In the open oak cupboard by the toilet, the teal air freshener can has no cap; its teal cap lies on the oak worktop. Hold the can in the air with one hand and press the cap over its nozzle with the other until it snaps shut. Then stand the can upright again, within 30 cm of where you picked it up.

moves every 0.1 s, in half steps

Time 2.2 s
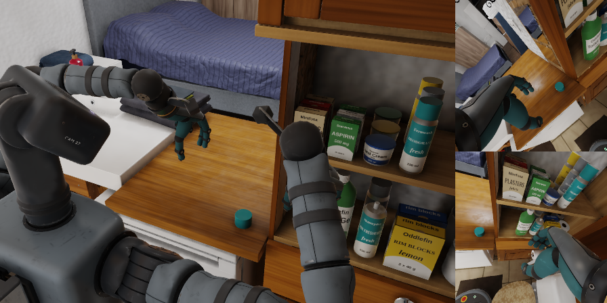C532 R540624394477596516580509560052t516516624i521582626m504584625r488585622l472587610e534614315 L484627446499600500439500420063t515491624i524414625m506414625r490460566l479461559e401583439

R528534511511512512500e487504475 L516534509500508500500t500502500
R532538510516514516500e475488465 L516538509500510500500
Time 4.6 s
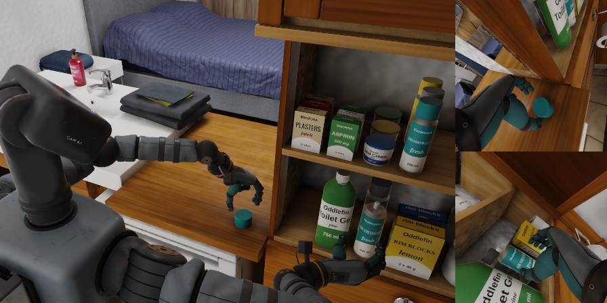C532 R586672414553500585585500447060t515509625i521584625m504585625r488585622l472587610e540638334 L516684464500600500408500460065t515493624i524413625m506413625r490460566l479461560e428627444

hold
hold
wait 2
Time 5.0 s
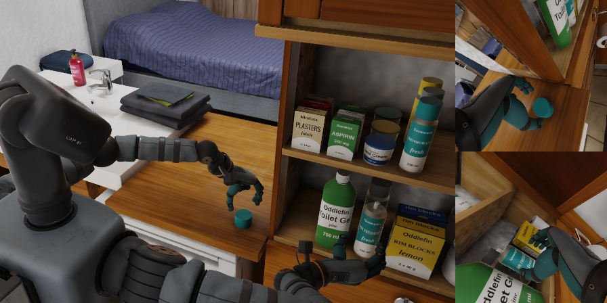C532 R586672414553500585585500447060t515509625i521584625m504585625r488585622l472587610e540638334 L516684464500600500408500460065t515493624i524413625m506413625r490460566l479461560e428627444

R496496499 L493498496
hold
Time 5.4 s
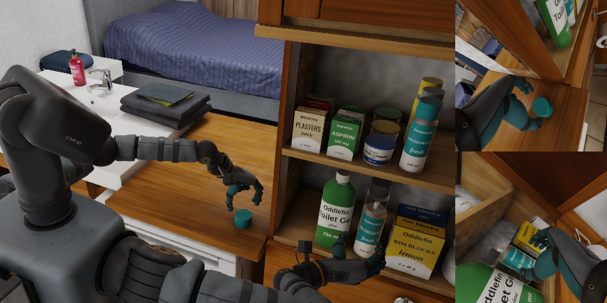C532 R585672414553500585585500447060t515509625i521584625m504585625r488585622l472587610e540638334 L516684463500600500408500460065t515493624i524413625m506413625r490460566l479461560e427627444

hold
R504498508 L496506499
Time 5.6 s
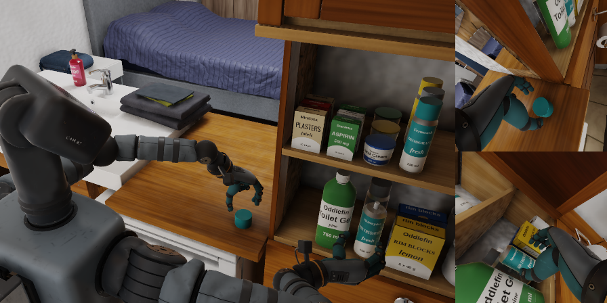C532 R585672414553500585585500447060t515509625i521584625m504585625r488585622l472587610e540638334 L516684463500600500409500460065t515493624i524413625m506413625r490460566l479461560e427627444

R511498518 L496514499500502500500
R516500528 L496522499e508530494
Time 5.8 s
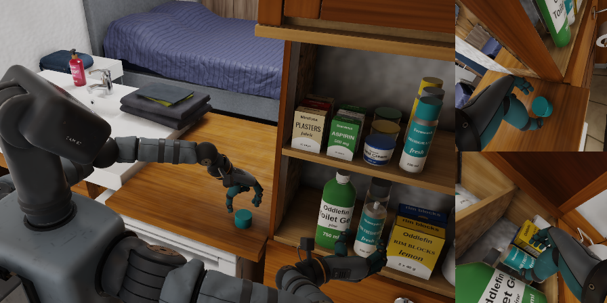C532 R587671417553500585585500447060t515509625i521584625m504585625r488585622l472587610e541639335 L516686464500600500408500460065t515493624i524413625m506413625r490460566l479461560e427628444

R519500531 L496528499e504538493
R519500533 L496530499e507534492
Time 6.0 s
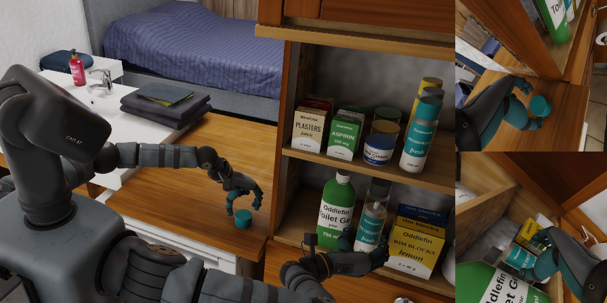C532 R590672421553500585585500447060t515509625i521584625m504585625r488585622l472587610e541640338 L516690464500600500408500460065t515493624i524413625m506413625r490460566l479461560e427632444

R519498533 L497528497e509528490
R517498533 L497526497
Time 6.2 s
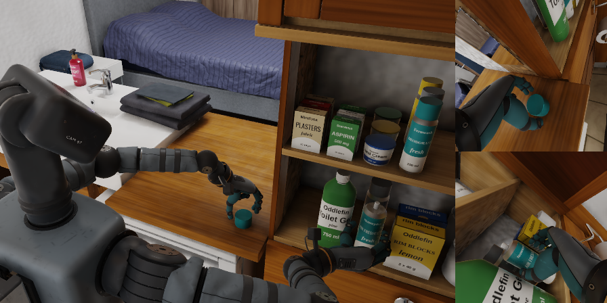C532 R593672425553500585585500447060t515509625i521584625m504585625r488585622l472587610e541641341 L516693464500600500408500460065t515493624i524413625m506413625r490460566l479461560e428635443

R516498530 L494524498
R513498525 L494520498
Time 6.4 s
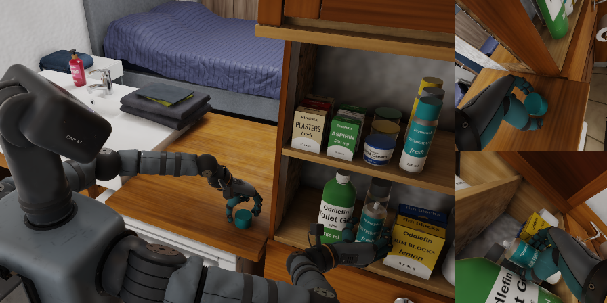C532 R595672428553500585585500447060t515510625i521584625m504585625r488585622l472587610e541642344 L516696464500600500408500460065t515493624i524413625m506413625r490460566l479461560e428636443

R509496518 L497514497
R501498509 L497506497
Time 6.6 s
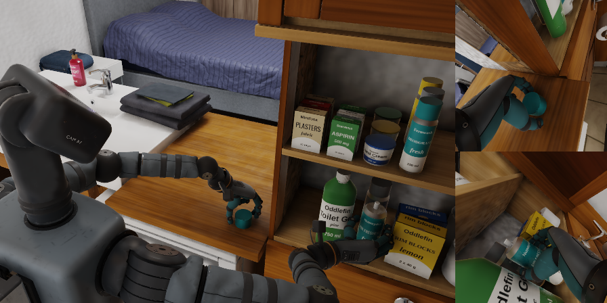C532 R596672430553500585585500447060t515510625i521584625m504585625r488585622l472587610e541643346 L516697464500600500408500461065t515493624i524413625m506413625r490460566l479461560e428637442

hold
Rt499499500
R496498499t499503500i500497500m500497500r500497500l501498500 Lt500497500i500503500m500503500
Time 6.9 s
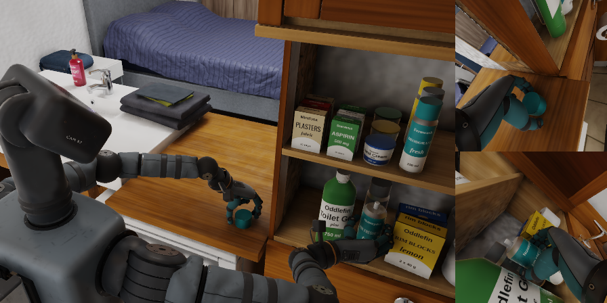C532 R596672430553500585585500447060t515510625i521584625m504585625r488585622l472587610e541643346 L516697464500600500408500461065t515493624i524413625m506413625r490460566l479461560e428637442

Rt500505500i500495500m500495500r500495500l501496500 Lt500495500i500505500m500505500
Ri500495500m500495500r500495500 Li500505500
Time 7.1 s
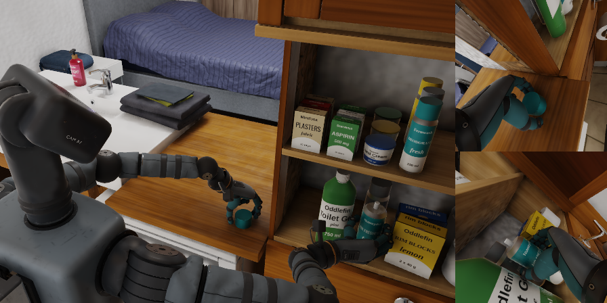C532 R596672430553500585585500447055t515512625i521582625m504583625r488583622l473585610e541643347 L516697464500600500408500461060t515491624i524416625m506416625r490460566l479461560e428637442

Rt500504500i500495500m500495500r500495500l500497500 Lt500496500i500505500m501505500
Rt500507500m500498500r500495500l500495500 Lt500496500i500505500m501505500
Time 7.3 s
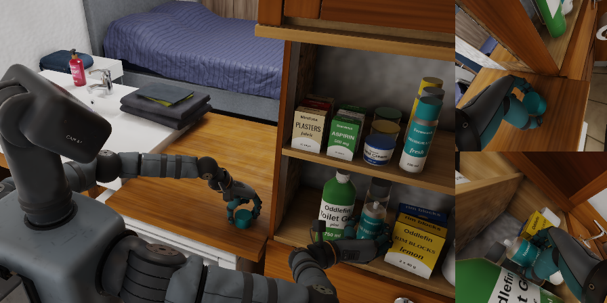C532 R596672430553500585585500447053t515513625i521580625m504581625r488581622l473582610e541643347 L516697464500600500408500460055t515489624i524419625m506419625r490460566l479461560e428637442

Rt502527494i500487498m500494498r500497499 Lt500496500i500505500m500505500
Rt504545485i499478495m500489497r500495499 Lt500496500i500505500m500505500
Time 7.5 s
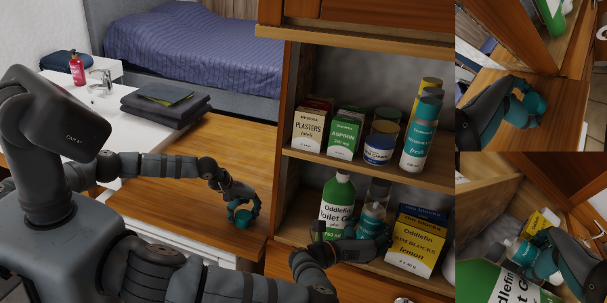C532 R596672430553500585585500447051t515514625i521579625m504580625r488579622l473579610e541643347 L516697464500600500408500460049t515486624i524422625m507422625r490460566l479461560e428637442

Rt505550481i499474494m500487497r500493499 Lt500496500i500505500m500505500
Rt504549480i499471493m500484496l500499500 Lt500501500i501500500m500505500
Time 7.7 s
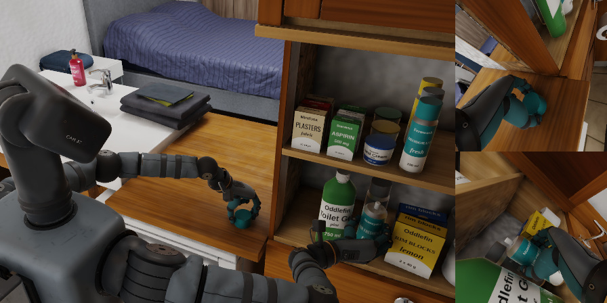C532 R596672430553500585585500447049t516516624i520580625m504580625r487580621l473578610e541643347 L516697464500600500408500460046t515486625i524424625m506424625r490460566l479461560e428637442

Ri500470493m501483496l500497500 Lt500499500i500501500m500501500
Lt501480496i499509498m500508497r500499499l500500499
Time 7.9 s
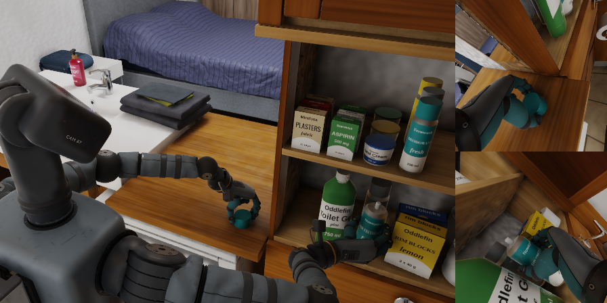C532 R596672430553500585585500447048t517517624i520580625m503580625r487580622l473577610e541643347 L516697464500600500408500460047t515487625i524424625m506426626r490460566l479461560e428637442

Lt503460489i498519496m499516494r500500497l501500497
Lt505450480i497524493m499523491
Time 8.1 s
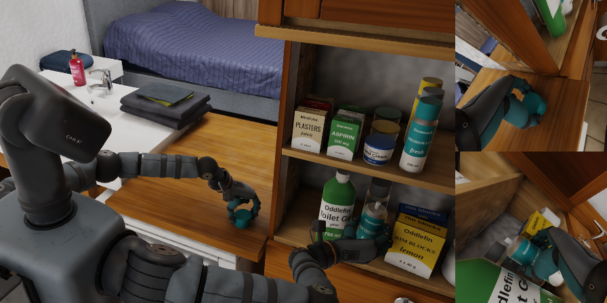C532 R596672430553500585585500447048t517516624i521580625m504580625r487579622l473576610e541643347 L516697464500600500408500460042t515483624i524426625m506426625r490460565l479461559e428637442

Li497524493m499523491r500500497
Lt506452480i497526493m499526490r500500497l501500497
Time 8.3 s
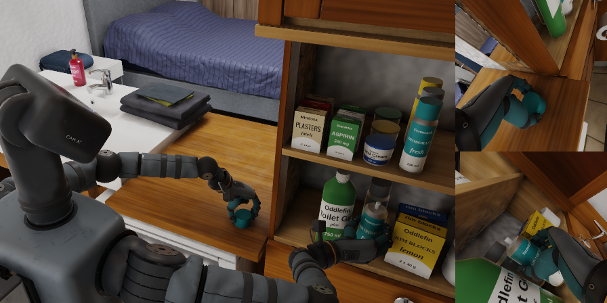C532 R596672430553500585585500447048t517516624i521580625m504580625r487579622l473576610e541643346 L516697464500600500408500460041t515482624i524426625m506426625r490460563l479461557e428637442

Li497527492
Rt501548480 Lr500500497
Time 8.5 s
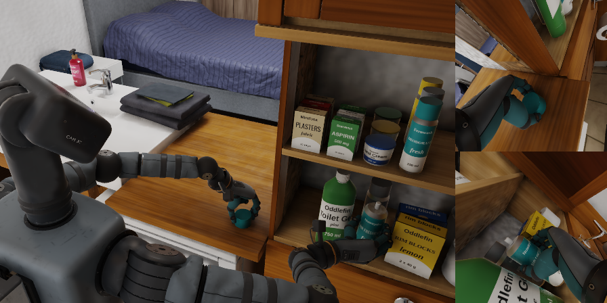C532 R596672430553500585585500447048t517516624i521580625m504580625r487579622l473576610e541643346 L516697464500600500408500460041t515482624i523426625m505427625r490460561l479461555e428637442

Lt505452479r500499497l500500498
R497494497 L494492498
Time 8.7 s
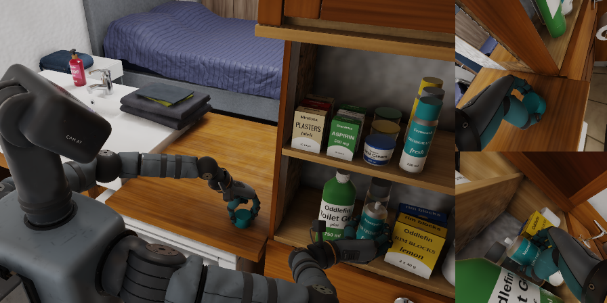C532 R596672430553500585585500447048t516516624i521580625m504580625r487580622l473576610e541643346 L516697464500600500408500461041t515482624i523426625m504427625r490460559l479461554e428637442

R494492494 L494484498
R490486486 L497474497i498526492r500499498l500499498
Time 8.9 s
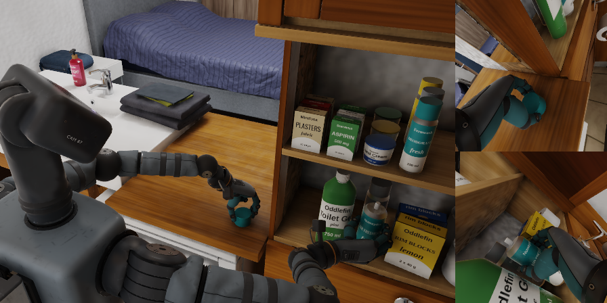C532 R595671429553500585585500447048t516516624i521580625m504580625r487580622l473576610e541643346 L516695464500600500408500460041t515482624i523426625m504427625r490459558l479461553e428637443

R486484477 L495464494
R481482460500496500500 L492450493
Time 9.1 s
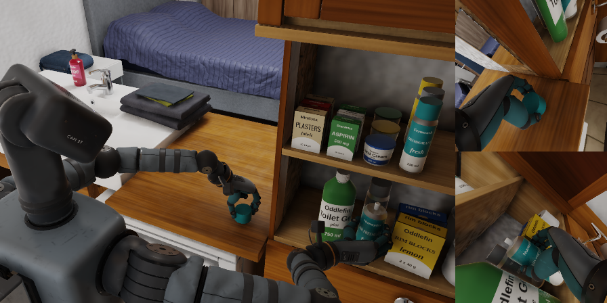C532 R594670426553500585585500447048t516516624i521580625m504580625r487580622l473576610e541641343 L516691464500600500408500460040t515482624i524426625m505427625r490459557l479460552e427635443

R475484448500492500500 L488442490t504452479r499499499l500499499
R470488436500488500500 L486438485500498500500
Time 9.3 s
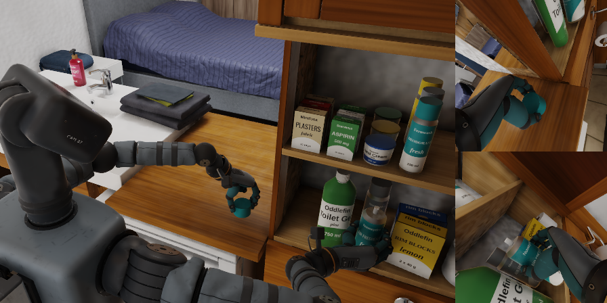C532 R591668420550500587587500450048t516516624i521580625m504580625r487580622l473576609e541638337 L515684463500600500408500460040t515482624i524427625m505426625r490458557l478459551e426632445

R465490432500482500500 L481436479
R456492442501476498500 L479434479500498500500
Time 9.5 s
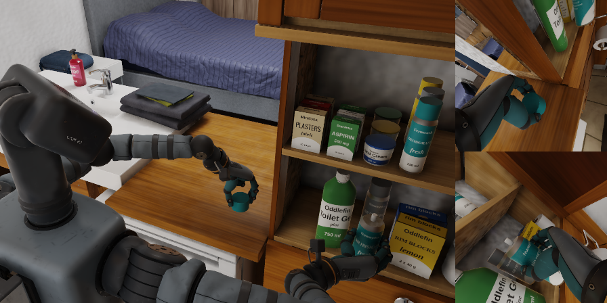C532 R587667412543501590590500457048t516516624i521580625m504580625r487580622l473576609e540634329 L513677460500600500409500460040t514482624i524427625m505426625r490458556l478459551e424628446

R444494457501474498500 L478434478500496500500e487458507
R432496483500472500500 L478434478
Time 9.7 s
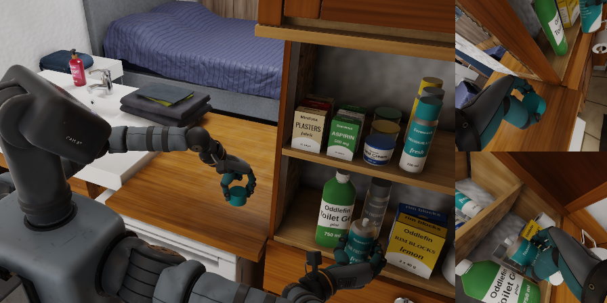C532 R580667409533500594594500467048t515516624i521580625m504580625r487580622l473576609e538629324 L511670458500600500409500458040t514482624i524427625m505426625r490458556l478459551e421623447

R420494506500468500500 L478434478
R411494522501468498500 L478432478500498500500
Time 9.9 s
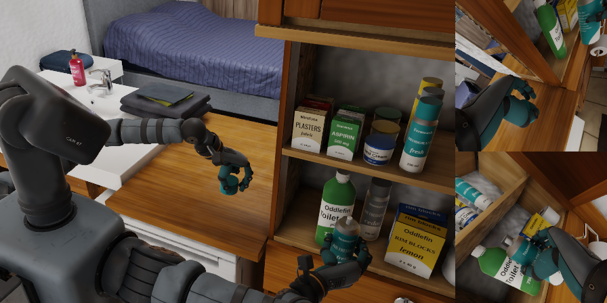C532 R570667411521500598598500479048t515516624i521580625m504580625r487580622l473576609e538627321 L509662456500600500409501458000t516453616i522444621m505442620r490458556l478459551e419619448

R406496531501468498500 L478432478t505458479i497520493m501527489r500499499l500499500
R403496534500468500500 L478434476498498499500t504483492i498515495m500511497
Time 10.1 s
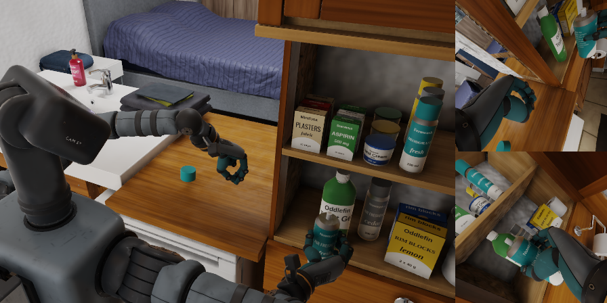C532 R560666415510500600600500490048t515516624i521580625m504580625r487580622l473576609e537627321 L507655454501600501410501457000t517448614i522444621m506447618r490458556l478458551e418615448

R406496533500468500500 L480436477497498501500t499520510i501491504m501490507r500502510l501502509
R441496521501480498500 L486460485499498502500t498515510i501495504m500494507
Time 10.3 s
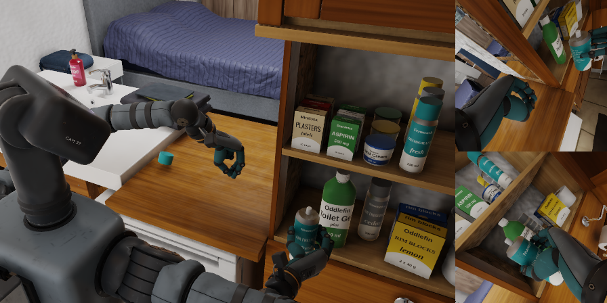C532 R550666418499500600600500501048t515516624i521580625m504580625r487580622l473576609e538628322 L505648452500600500410500456000t517453619i523441624m505445622r490459561l479460555e416612448

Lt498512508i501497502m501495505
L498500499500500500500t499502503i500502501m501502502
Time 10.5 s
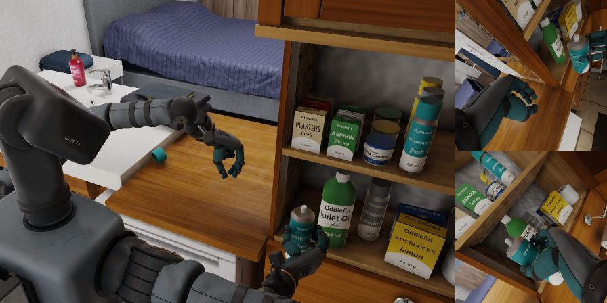C532 R549666419498500600600499502048t515516624i521580625m504580625r487580622l473576609e538629322 L505648451500600500410500456007t515462624i524439625m506442625r490460566l479461560e416611448

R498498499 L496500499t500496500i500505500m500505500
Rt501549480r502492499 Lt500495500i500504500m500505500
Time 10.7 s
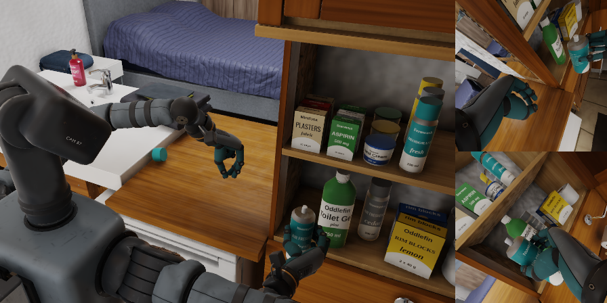C532 R549666419498500600600499502048t515516624i521580625m504580625r487580622l473576609e538629322 L505648451500600500410500456001t515460624i524442625m506445625r490460566l479461560e416611448

Li500505500m500505500
L496502499i500505500
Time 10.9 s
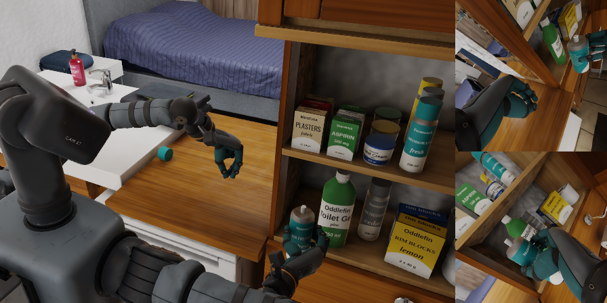C532 R549666419498500600600499502048t514516624i521579625m504580625r488580622l473577609e538629322 L505648451500600500410500456000t515458624i524445626m506448626r490460566l479461560e416611448

Re499506496 L498510499i500505500e507512498
R496496499e496510492 L498518499t501490496i499505498m500505497r500500499l500500499e507520498
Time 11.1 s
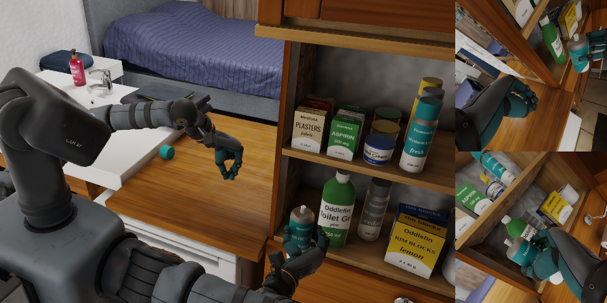C532 R549666419498500600600499502048t514516624i521579625m504580625r488580622l473577609e538629322 L505650451500600500410500456000t515458625i524447626m506448626r490460566l479461560e416612448

Re495512490 L497522497t503472487i497512494m499514492r500500497l500500498e505526497
Re495514488 L495526496t504471486i497512494m498515492l501500497e504530499
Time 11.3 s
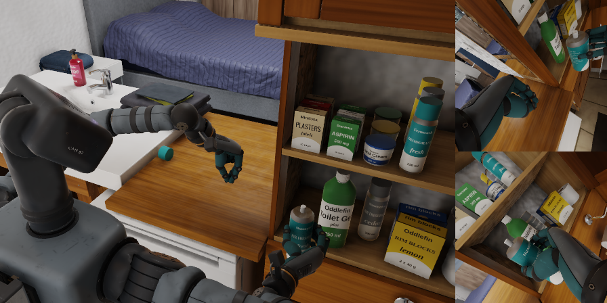C532 R549666419498500600600499502048t514516624i521579625m504580625r488580622l473577609e537630321 L505653451500600500410500456000t515453623i524448625m504451624r490460564l479461559e416615448

Re493516487 L496530499t502481492i498508497m500510495r500500497e504534499
R498496499e493516487 L496534499t501494497i499504499m501502499r500500497l501499497e504536499
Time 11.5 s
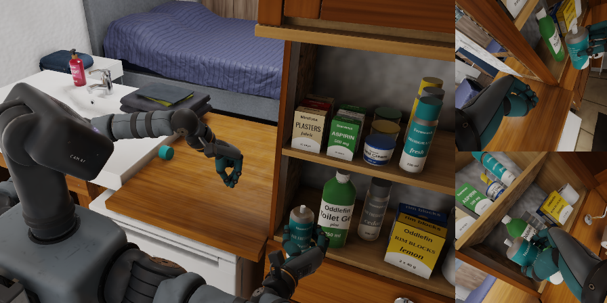C532 R549666419498500600600499502048t514516624i521579625m504580625r488580622l473577609e537632319 L505656451500600500410500456000t517452623i525447625m506453624r490460563l479461557e416618448

Re493518487 L496538499t498502500i499500500m500498501r500500497e504538499
Rt504549480r500492499e492520487 L496540499t498502500m499498501r500500497l500500498e504540499
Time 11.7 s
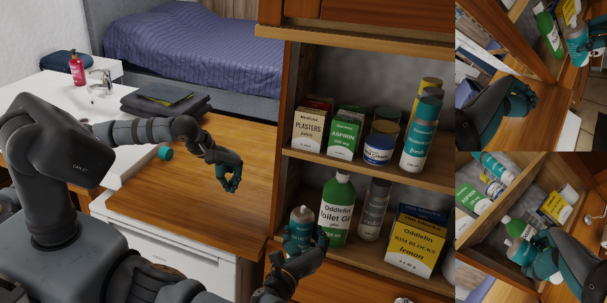C532 R549666419498500600600499502048t514516624i521579625m504580625r488580622l473577609e536634317 L505661451500600500410500456000t516453623i524446626m506452624r490460561l479460555e416622448

Re492522485 L496540499r500499497l500500498e504542499
Re492522487 L496538499r500499499l500499499e504540499
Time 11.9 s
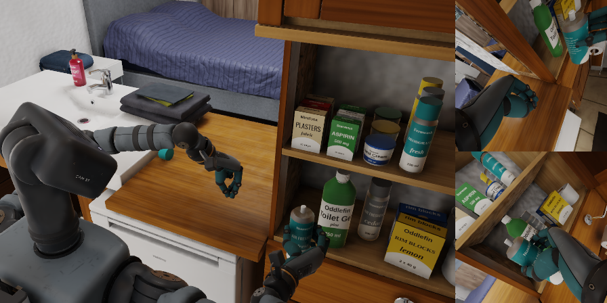C532 R549666419498500600600499502048t514516624i521579625m504580625r488580622l473577609e535636316 L505665451500600500410500456000t516454623i524446626m505452624r490459559l479460554e416627448

Re492524487 L496536499m500498501e505538497
Re490526486 L496534499e505538497
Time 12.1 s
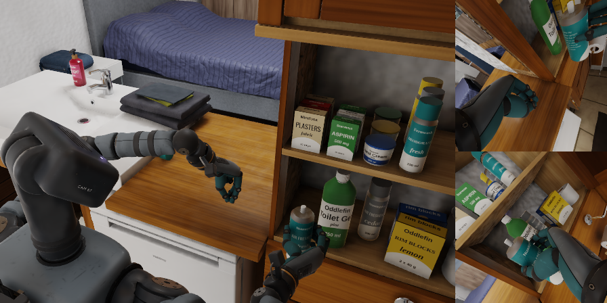C532 R549666419498500600600499502048t514516624i521579625m504580625r488580622l473577609e534638314 L505670451500600500410500456000t516454623i524446626m505452624r490459559l479459554e416631448

Re490528486 L496530499l500500501e505538497
R496498499e493524489 L497524497m499498501r500500501e505530497
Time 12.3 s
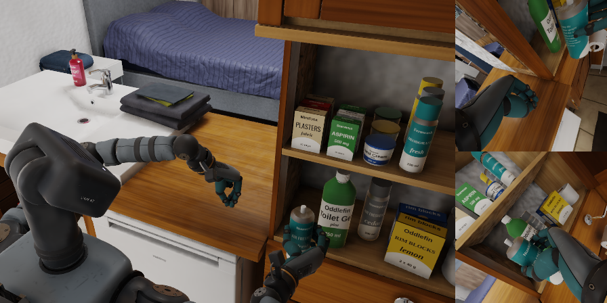C532 R549666419498500600600499502048t514516624i521579625m504580625r488580622l473577609e532641312 L505673451500600500410500456000t516454623i524446626m505452624r490459560l478459554e416635448

Re495518494 L499518497t499501500e507520498
L498512499t499501500e504516499
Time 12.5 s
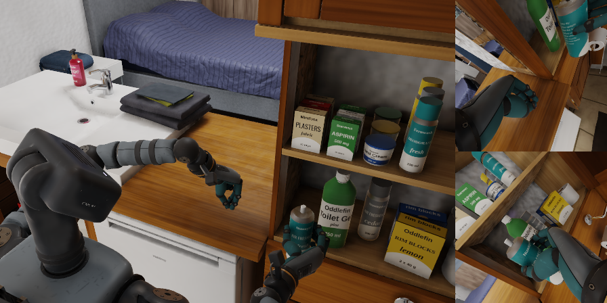C532 R549666419498500600600499502048t514516624i521579625m504580625r488580622l473577609e532643311 L505675451500600500410500456000t516454623i524446626m504452625r490459560l478459555e416637448

L496508499t500501500
Lt500501500
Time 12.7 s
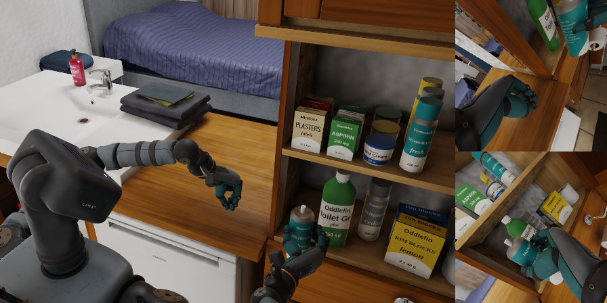C532 R549666419498500600600499502048t514516624i521579625m504580625r488580622l473577609e531643311 L505675451500600500410500456000t516454623i524446626m504452625r490459560l478459555e416638448

hold
hold
Rt505549480 L491500510502498501500t499504500i500498500m500496501l501501500
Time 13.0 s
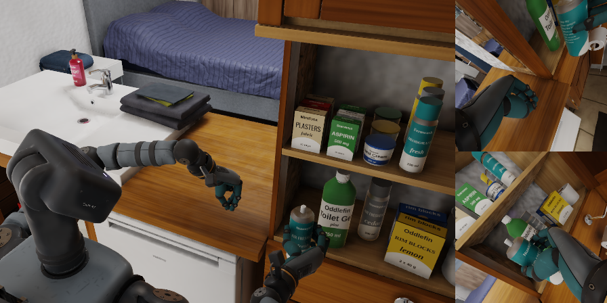C532 R549666419498500600600499502048t514516624i521579625m504580625r488580622l473577609e532643311 L505675451500600500410500456000t516454622i524446626m504452625r490459560l478459555e416638448

L482498524506494502500t499518502i502486502m500483503r500500502l501501502
R496500499 L472496542512490502500t499534502i502474501m499468503r500499503l501502503
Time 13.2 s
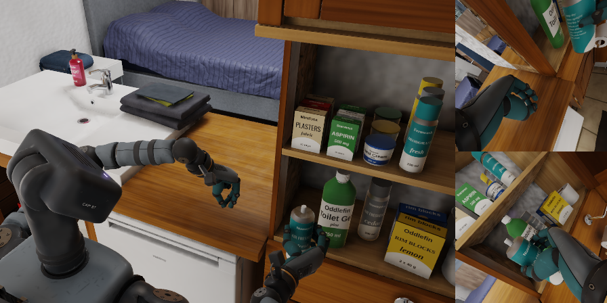C532 R549666419498500600600499502048t515516624i521579625m504580625r488580622l473577609e532643311 L503675455499600503412500453009t515464624i525438627m504442627r490459561l479460556e415638448

L461496557516488503500t500535501i501472500m501467501r500500504
L452496573518484504500t500523499i499481498m501478498r500500502l500500502
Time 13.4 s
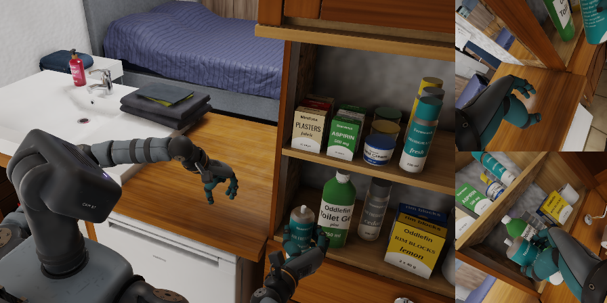C532 R549666419498500600600499502048t515516624i521579625m504580625r488580622l473577609e532644311 L498675463498600509414503449053t515487625i526419627m504419627r490459564l479461558e412638449

L447496582520480504500t500510499i498491499r500500502l500500502
L446496586521480507500r500500502
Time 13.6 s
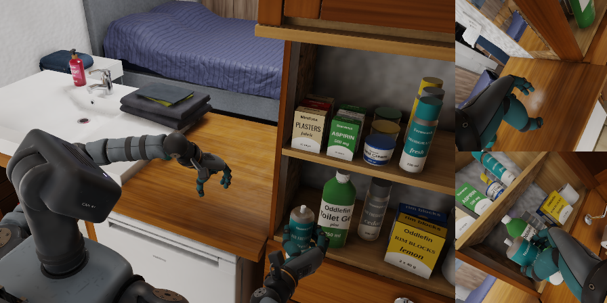C532 R549666419498500600600499502048t515516624i521579625m504580625r488580622l473577609e532644311 L493674472495598516418505442063t515492624i524414626m505414626r490459565l479461559e409637450

L445496587523480507500m501500500l500500501e474492502
L445498587523480505500r500501501e480492502
